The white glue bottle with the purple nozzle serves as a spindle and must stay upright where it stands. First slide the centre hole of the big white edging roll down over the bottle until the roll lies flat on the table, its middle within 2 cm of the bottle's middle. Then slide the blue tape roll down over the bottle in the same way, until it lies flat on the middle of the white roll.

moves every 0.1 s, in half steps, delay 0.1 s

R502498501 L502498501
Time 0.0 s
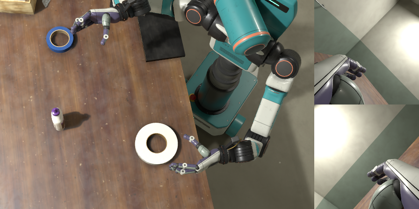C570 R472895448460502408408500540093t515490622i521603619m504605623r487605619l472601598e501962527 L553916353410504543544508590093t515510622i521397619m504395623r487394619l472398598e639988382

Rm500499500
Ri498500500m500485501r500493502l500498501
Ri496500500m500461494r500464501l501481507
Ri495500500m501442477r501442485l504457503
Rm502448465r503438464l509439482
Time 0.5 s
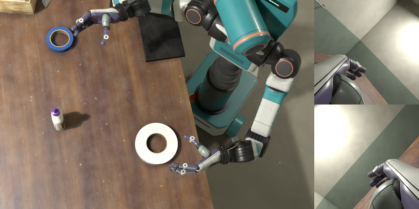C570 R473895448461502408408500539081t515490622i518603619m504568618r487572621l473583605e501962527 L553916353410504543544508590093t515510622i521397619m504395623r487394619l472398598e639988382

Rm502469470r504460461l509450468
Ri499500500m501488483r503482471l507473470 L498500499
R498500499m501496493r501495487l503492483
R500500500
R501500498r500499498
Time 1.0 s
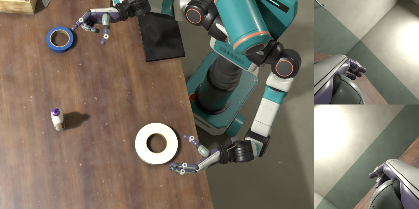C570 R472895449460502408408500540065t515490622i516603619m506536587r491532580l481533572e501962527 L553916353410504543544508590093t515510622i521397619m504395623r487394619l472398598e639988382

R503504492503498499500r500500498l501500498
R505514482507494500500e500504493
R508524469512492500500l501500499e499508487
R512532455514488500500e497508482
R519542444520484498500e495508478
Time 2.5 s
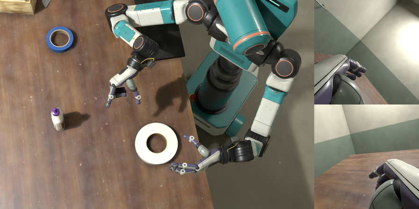C570 R509943399515564425406485468065t515490622i516603619m506536587r491531578l482532571e498966503 L553916353410504543544508590093t515510622i521397619m504395623r487394619l472398598e639988382

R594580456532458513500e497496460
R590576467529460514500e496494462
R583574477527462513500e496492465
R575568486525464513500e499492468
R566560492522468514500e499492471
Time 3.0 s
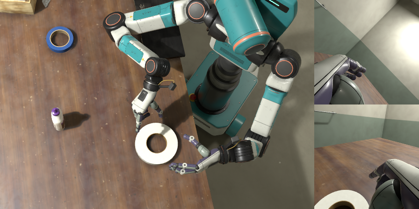C570 R533965391528584454427488433065t515490622i516603619m506536587r491531578l482532571e497964492 L553916353410504543544508590093t515510622i521397619m504395623r487394619l472398598e639988382

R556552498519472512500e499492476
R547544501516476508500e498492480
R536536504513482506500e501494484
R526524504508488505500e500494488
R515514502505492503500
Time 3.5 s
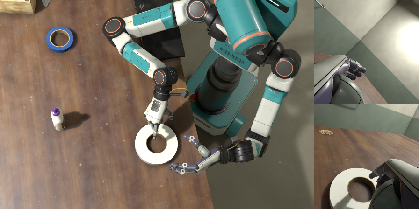C570 R545977392528592472442493419065t515490622i516603619m506536587r491531578l482532571e497963487 L553916353410504543544508590093t515510622i521397619m504395623r487394619l472398598e639988382

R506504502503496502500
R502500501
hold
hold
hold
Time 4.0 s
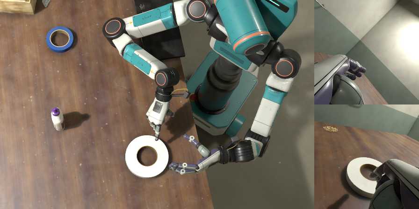C570 R546977392527593474444493417065t515490622i516603619m506536587r491531578l482532571e497962486 L553916353410504543544508590093t515510622i521397619m504395623r487394619l472398598e639988382

hold
R491502485t500503500i500498501
R479504466t500506500i500495502
R468504449t500510500i499492502
R463506443498500499500t500511500i499490503
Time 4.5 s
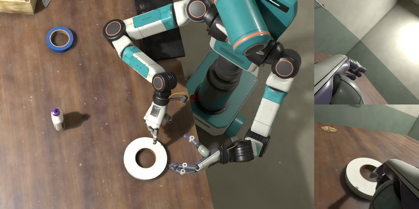C570 R541978385527593474444494417057t515496622i516599620m506536587r491531578l482532570e498963483 L553916353410504543544508590093t515510622i521397619m504395623r487394619l472398598e639988382

R467508448t500511500i500490502
R476510463t500505500i500492502
R488516481t500504500i500498501
R496522495t500502500i500499500
R500524500t500499500i500495500r500500499e500504507
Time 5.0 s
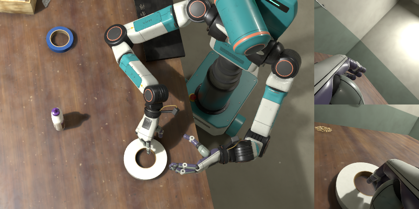C570 R536983377528592474444493417042t515506622i515589622m506536587r491531578l482532570e499965480 L553916353410504543544508590093t515510622i521397619m504395623r487394619l472398598e639988382

R500524500t501509500i501483501m500499497r500499496l501499498
R500524500t500501500i499500500m500501500r500500499l501500500
R501526503t500502500i500503500m500500501
R499522502t499497500i499509499r500500501
R500516500
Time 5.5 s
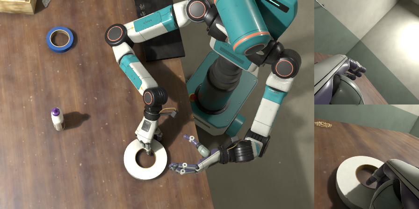C570 R536989377528592473444493417038t516508622i515586623m506536587r491531578l482532570e500967482 L553916353410504543544508590093t515510622i521397619m504395623r487394619l472398598e639988382

R502512501i500502500
hold
Rt498498500
hold
Rt498500500i500498500
R503510499t498503501i500495501
R503510499499500502500i500495501
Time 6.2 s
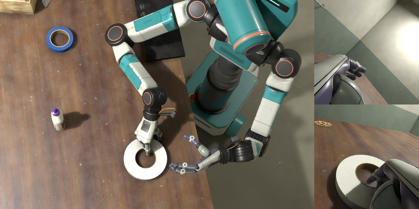C570 R536989377528592474444494417038t517508621i515586623m506536587r491531578l482532570e500967482 L553916353410504543544508590093t515510622i521397619m504395623r487394619l472398598e639988382

Ri500493500
hold
Ri500496500
Ri500495500
Rt499504500i500494500
Rt499505500
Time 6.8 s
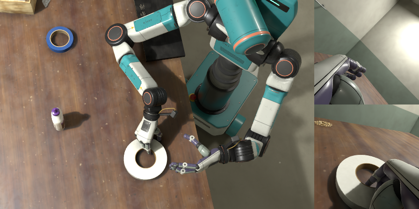C570 R536989377528592474444494417032t516509622i515577623m507536587r491531578l482532570e500967482 L553916353410504543544508590093t515510622i521397619m504395623r487394619l472398598e639988382

Rt499506500i499500500
Rt498506500
Rt498506500
Rt498507500
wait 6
Rt498503499i501498500
Rt499513498i502488499m500500498r500500498l501500499
Rt500526494i503475496m500498496r500499496l501499497
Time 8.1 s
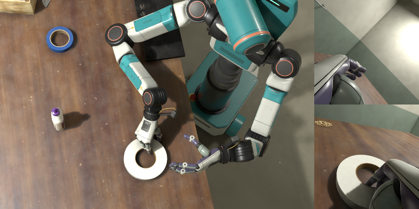C570 R536989377528592474444494417027t518513622i515576623m507536587r491531578l482532570e500967482 L553916353410503543544508590093t515510622i521397619m504395623r487394619l472398598e639988382

Rt501537489i505464490m500498496l502499496
Rt501537488i505465489m500498496r500499496l502499496
R503504499i503464488m500498496r500499496l502500496
R501488498m500498496r500499496l501499496
R494468501m500499496r500499496l501499496
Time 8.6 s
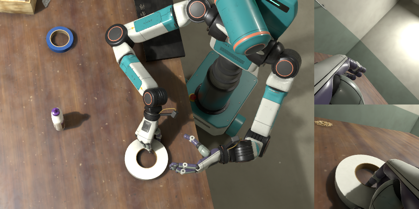C570 R536989377528592474444494417020t517517622i515572623m507533580r492530573l483531564e500967482 L553916353410503543544508590093t515510622i521397619m504395623r487394619l472398598e639988382

R484446506497504501500t503536487m500499496r500499496l501499496
R469434511497508501500m500499496r500499496
R447428516499514502500m500499496r500499496l500500498
R429426522499520502500m500499496r500499496l500501498
R425424526499526502500e481456523
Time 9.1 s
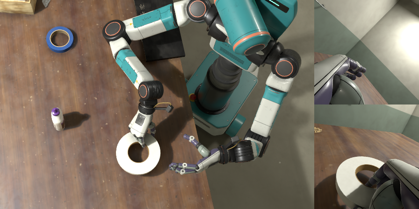C570 R525973380525592471436494424019t518518622i515573623m507531574r492528568l483530559e496959484 L553916353410503543544508590093t515510622i521397619m504395623r487394619l472398598e639988382

R424426527498530503500m500500497r500500497l500501499e483456520
R423426525498534503500e486462515
R423428525499534502500e490464508
R425430526499536502500m500501498r500501497l501500500e492464502
R425434526499536502500e492466502
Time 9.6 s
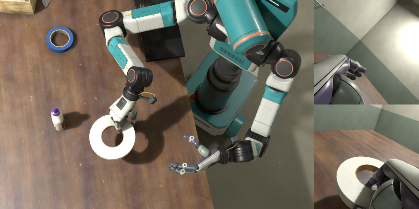C570 R503954387515593465415494447019t518518622i515573623m507532571r492528565l483531557e492948487 L553916353410503543544508590093t515510622i521397619m504395623r487394619l472398598e639988382

R419442527499536502500
R415450529499536502500
R410462530500534504500
R408474529500532504500
R412484527499528502500
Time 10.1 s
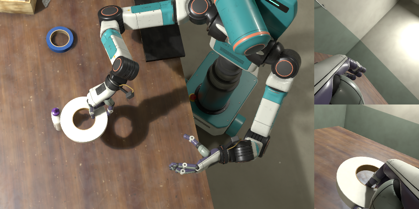C570 R478943394502593462403493478019t518518622i515573623m507532570r492529564l483531556e491942489 L553916353410504543544508590093t515510622i521397619m504395623r487394619l472398598e639988382

R420490525499522502500
R433494524500518504500e498490515
R446496518500512504500e498490515
R461496513501508503500
R472498511501506503500t500535487i506463487
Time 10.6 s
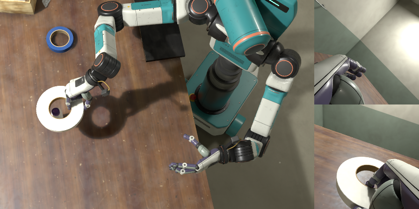C570 R460942400497593463400494493019t518518622i514573623m507532570r492529564l483531556e491940492 L553916353410504543544508590093t515510622i521397619m504395623r487394619l472398598e639988382

R486496508
hold
hold
hold
hold
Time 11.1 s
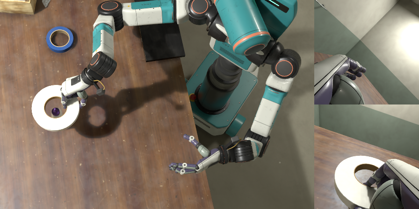C570 R458942400496593463400493494019t517518622i517573623m507532570r492529564l483531556e491940493 L553916353410504543544508590093t515510622i521397619m504395623r487394619l472398598e639988382

hold
R503494499
R504494500498500503500
hold
R501494503t503535487i504463487
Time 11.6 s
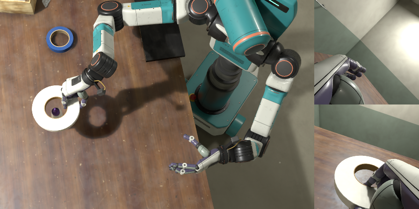C570 R458942400495592462400493494019t516518622i517573623m507532570r492529564l483531556e491940493 L553916353410504543544508590093t515510622i521397619m504395623r487394619l472398598e639988382

hold
hold
R498516506
R496536510496500502500
R495552508
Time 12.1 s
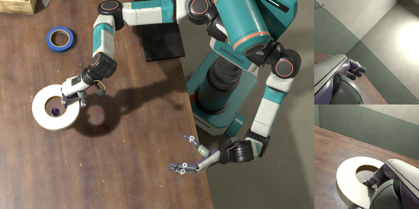C570 R458947401495592461400493494019t518518622i514572623m507532570r492529564l483531556e491942495 L553916353410504543544508590093t515510622i521397619m504395623r487394619l472398598e639988382

R496556507496500502500
R500560504
R501562503
R502560501
R502560501e504514517
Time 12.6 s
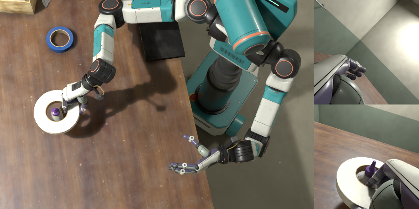C570 R457964402495592460400492494019t518518622i514572623m507532570r492529564l483531556e492949501 L553916353410504543544508590093t515510622i521397619m504395623r487394619l472398598e639988382

R501560503
R501560503
R502560501
R501558503
R501546503
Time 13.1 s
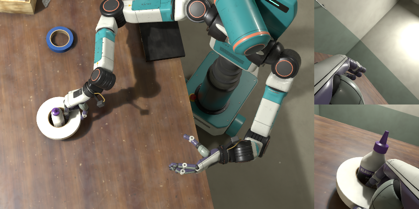C570 R457982402495591460400492494019t518518622i514572623m507532570r492529564l483531556e493954504 L553916353410504543544508590093t515510622i521397619m504395623r487394619l472398598e639988382

R501532503 L502498501
R502522501
R502516501
R502508501
hold
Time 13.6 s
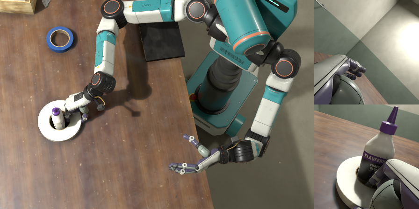C570 R457989402495591460401492494019t518518622i514572623m507532570r492529564l483531556e494957505 L553916353410504543544508590093t515510622i521397619m504395623r487394619l472398598e639988382

hold
Rt500535487
R502498501501500498500t500527492i505472493
Rt500510498i502490499r500500499
Rt500499500i499500500r500500501
R500498500t500499500i499500500r499500500
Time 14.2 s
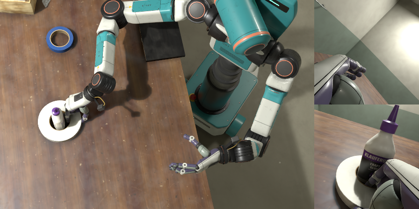C570 R457989402495592460400493494021t518517622i515574623m507532570r493529565l483531557e494957505 L553916353410504543544508590093t515510622i521397619m504395623r487394619l472398598e639988382

Rt500499500i499500500r500500499
Ri500501500r500500499
Rt500498500i500502500
Rt499496500i500505500m500500504r500500503l500500502
Rt498498500m500501507r499501505l499500508
Rt498500500i501503500m500500509r499501505l499500507
Rt498502500m499503510l499501509
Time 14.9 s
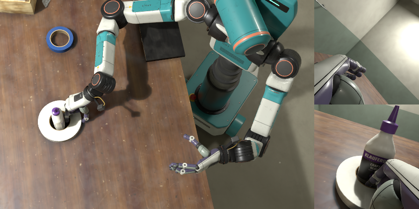C570 R457989402495592460400492494028t517512622i514580623m507533575r492529569l483530561e494957505 L553916353410504543544508590093t515510622i521397619m504395623r487394619l472398598e639988382

Rt498503500m499502506r500501503l500501506
Rm500503506r500501503l500501506
Rt498502500m500501503r500501503
R500498500t498502500m500501503r499501503
R500482500m500501503r499501503l501501502
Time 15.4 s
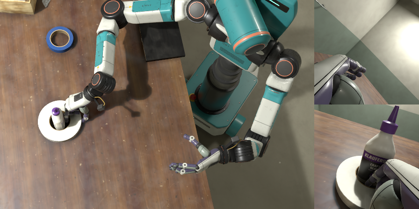C570 R457989402496592460400493494027t515515622i515580623m506535584r492531575l482531569e494957505 L553916353410504543544508590093t515510622i521397619m504395623r487394619l472398598e639988382

R502464501
R505454503e494480501
R511452502e494478501
R527456513t501499500
R541462528500504500500
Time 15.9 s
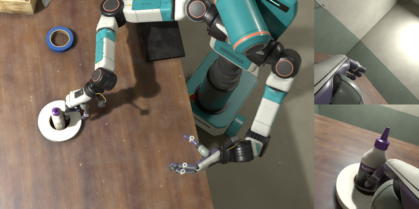C570 R460978403495592460400492494027t514516622i515580623m507536587r491532578l482532570e493952505 L553916353410503543544508590093t515510622i521397619m504395623r487394619l472398598e639988382

R524476560501510503500
R496490588502516504500
R482498603504520505500
R480502603504524505500
R481502601504526505500
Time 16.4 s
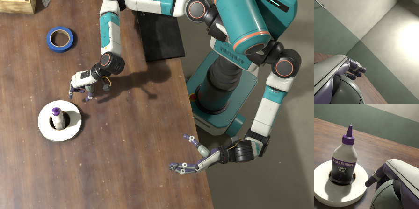C570 R460975426485592463401488510028t515515622i515580623m507536587r491532578l482532570e495945523 L553916353410503544544508590093t515510622i521397619m504395623r487394619l472398598e639988382

R479502600507528504500
R479500600507530504500
R479500600506530506500
R481500601506528506500
R481502601506528506500
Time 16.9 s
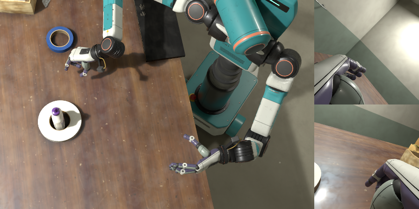C570 R454976454472592474408482536028t515515622i515580623m507536587r491532578l482532570e500931540 L553916353410503544544508590093t515510622i521397619m504395623r487394619l472398598e639988382

R480502599504526505500
R479500596504524505500e530454543
R481500585503518502500e530458535
R486500571503514502500
R489502555503510502500
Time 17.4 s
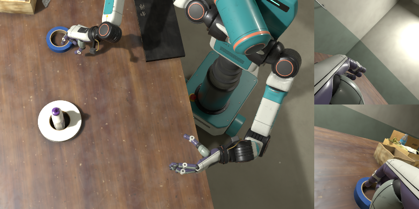C570 R449976479464592483418477552028t515515622i515580623m507536587r491532578l482532570e508918551 L553916353410503543544508590093t515510622i521397619m504395623r487394619l472398598e639988382

R491500537501506503500
R495498518
hold
R502500501
hold
Rt500501500i500499500
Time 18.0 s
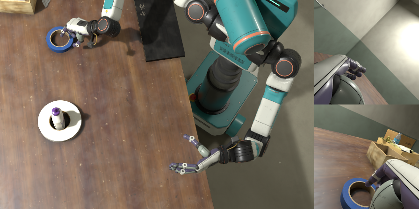C570 R447976484462591484420476554028t515515622i515580623m507536587r491532578l482532570e511915553 L553916353410504543544508590093t515510622i521397619m504395623r487394619l472398598e639988382

R500510500t500504500i500495500
R502524501
R501530503i500496500
R500530500t500502500i500496500
R502530501
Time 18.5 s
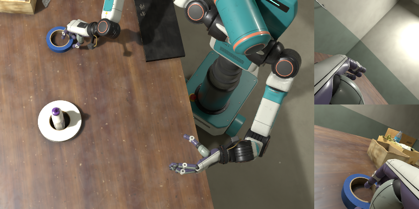C570 R447982484462591484420476554022t515519622i515575623m507536587r491532578l482532570e509917552 L553916353410504543544508590093t515510622i521397619m504395623r487394619l472398598e639988382

R502528501t500502500
R500524500t500504500
R500518500t500507498i500492499m500500499r500499499
Rt500501500i500499500m499500500r500499500
R502502501t500502500i500498500
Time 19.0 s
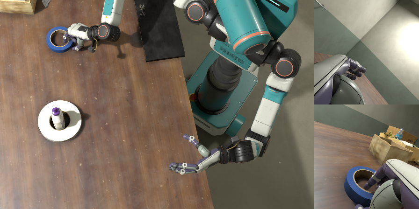C570 R447988484462591484420476554013t515524621i515568623m506536586r491531578l482532570e508919550 L553916353410504543544508590093t515510622i521397619m504395623r487394619l472398598e639988382

Rt500499501i500504500m500500501
hold
hold
Rt500499500
R498500499
hold
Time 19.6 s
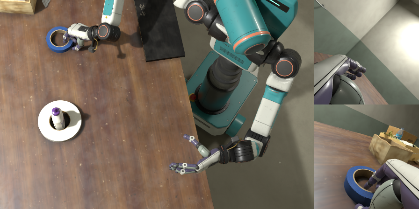C570 R447988484462591484420476554015t515523622i515572623m506536587r491531578l482532570e508919550 L553916353410504543544508590093t515510622i521397619m504395623r487394619l472399598e639988382

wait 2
Rt500503500
Rt500505500i500498500
R499500502
Rt500504500
Rt500504500
Ri500499500
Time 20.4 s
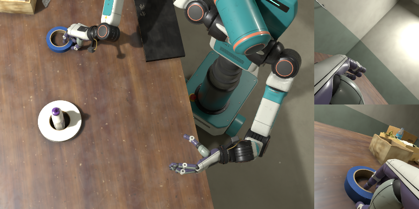C570 R447988484462591484420476554009t515529622i516570623m506536587r491531578l482532570e508919550 L553916353410504543544508590093t515510622i521397619m504395623r487394619l472398598e639988382

Rt500504500
Rt499504500i499499500
Ri499498500
Rt500504500
Rt500504500i500498500
Ri500497500
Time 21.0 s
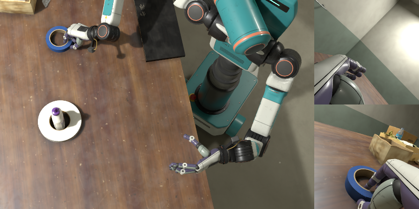C570 R447988484462591484420476554003t515534622i515568623m506536587r491531578l482532570e508919550 L553916353410504543544508590093t515510622i521397619m504395623r487394619l472398598e639988382

Rt500504500
Rt500499500i500497500
Rt501504498m500500499r500500499
Rt501509496i501492498m500499496r500499496l501500498
Rt502514494i502488497m500498496l502499496
Rt501513495m500498496r500499496
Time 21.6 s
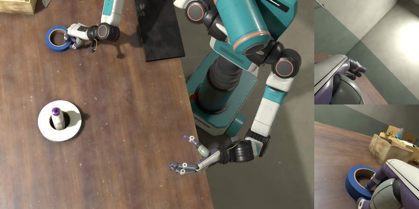C570 R447988484462591484420476554000t515537621i515565622m506535584r491531576l482531568e508919550 L553916353410504543544508590093t515510622i521397619m504395623r487394619l472398598e639988382

R501488498m500498496r500499496l502500496
R501470498m500498496r500499496l501499496
R503452492m500498496r500499496l501499496
R503442476502496501500m500499496r500499496l501499496
R505438456502492501500m500499496r500499496l501500497
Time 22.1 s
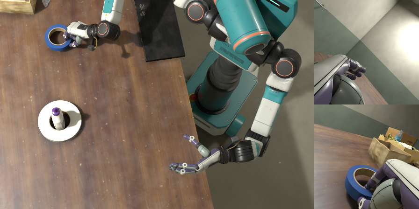C570 R447979482462591484419476553000t515538621i516565622m507533579r492529571l483530562e509917551 L553916353410503543544508590093t515510622i521397619m504395623r487394619l472398598e639988382

R507436433500488500500m500499496r500499496l501500497
R507432422500482500500m500499496r500499496
R506430419500480500500m500499496r500500496l500501498
R508432417500478500500
R508432417499476502500m500500497r500500497l500501499
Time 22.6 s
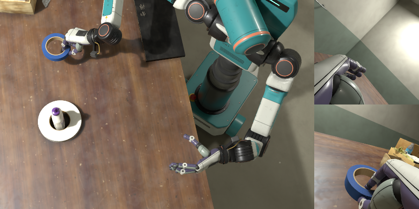C570 R449961461466592478411476539000t515538621i516565622m507532574r492528566l483531557e502927543 L553916353410504543544508590093t515510622i521397619m504395623r487394619l472398598e639988382

R508432417499474502500
R508434417499474502500t502511496m500500497r500500497
R508442413499474502500
R508450405499474502500
R508460401499474502500e477526410
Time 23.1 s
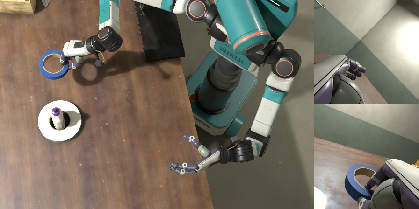C570 R451945436472591470404476516000t515538621i516565622m507532570r492528564l483531556e494940523 L553916353410504543544508590093t515510622i521397619m504395623r487394619l472398598e639988382

R509470399500476500500e482516408
R509480404499478502500e489516413
R509492411499482502500e494512423
R507500422499486502500e498508432
R507498433499490502500e500504448
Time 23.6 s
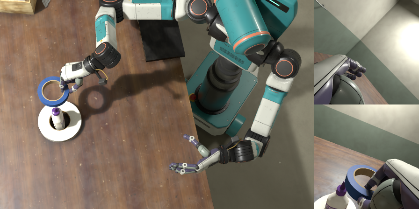C570 R454941410478592466403476498000t515538621i516565622m507532570r492528564l483531556e491943500 L553916353410504543544508590093t515510622i521397619m504395623r487394619l472398598e639988382

R506498449499494502500
R504498464499496502500
R502500478
hold
hold
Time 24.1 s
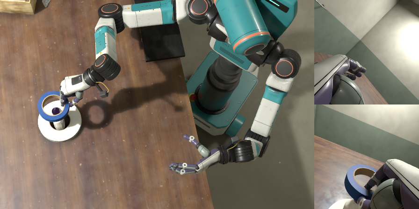C570 R454941401479591465403476494000t515538621i516565622m507532570r492528564l483531556e491944492 L553916353410504543544508590093t515510622i521397619m504395623r487394619l472398598e639988382

R502498501
R502498501
hold
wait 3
R503516502
R505534503
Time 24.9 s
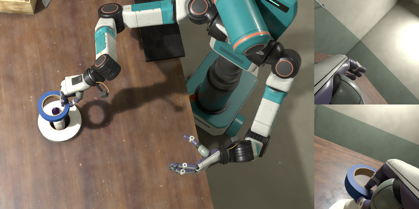C570 R455941401479591465403476495000t515538621i516565622m507532570r492528564l483531556e491944492 L553916353410504543544508590093t515510622i521397619m504395623r487394619l472398598e639988382

R502548504
R502554504
R503558502
R502558501
R500558500
